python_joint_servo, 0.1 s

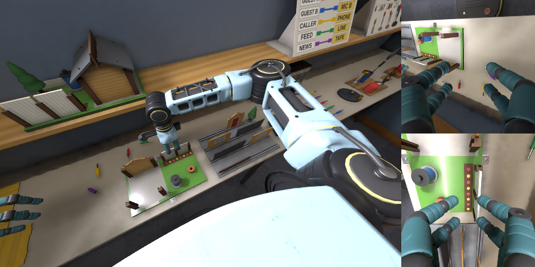R joints 89 27 -99 104 84 -80 77, 430 -45 927, 4 1 -100, 100 1 4, 26, tips 19 -21 131, 19 21 131, -19 21 131, -19 -21 131. L joints 103 103 -104 114 116 -84 -80, 345 365 1002, 0 -50 -87, 0 87 -50, 49, tips 19 33 131, 19 -33 131, -19 -33 131, -19 33 131. Torso joints 721. Base. Head -26 54. Camera 119 -30 1412, 52 -26 -81, -44 -90 0
right.servo_j([1.546, 0.466, -1.733, 1.813, 1.469, -1.393, 1.351])
right.gripper.move(0.026)
right.move_thumb(0.019, -0.021, 0.131)
right.move_index(0.019, 0.021, 0.131)
right.move_middle(-0.019, 0.021, 0.131)
right.move_ring(-0.019, -0.021, 0.131)
left.servo_j([1.795, 1.790, -1.812, 1.994, 2.032, -1.467, -1.391])
left.gripper.move(0.049)
left.move_thumb(0.019, 0.033, 0.131)
left.move_index(0.019, -0.033, 0.131)
left.move_middle(-0.019, -0.033, 0.131)
left.move_ring(-0.019, 0.033, 0.131)
torso.move(0.721)
base.move(0.000, 0.000, 0.000)
head.move(-0.456, 0.949)

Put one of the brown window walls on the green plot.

right.servo_j([1.543, 0.700, -1.752, 1.974, 1.447, -1.387, 1.284])
right.move_index(0.019, 0.022, 0.131)
left.servo_j([1.795, 1.790, -1.813, 1.994, 2.030, -1.466, -1.392])
left.gripper.move(0.050)
left.move_thumb(0.018, 0.033, 0.131)
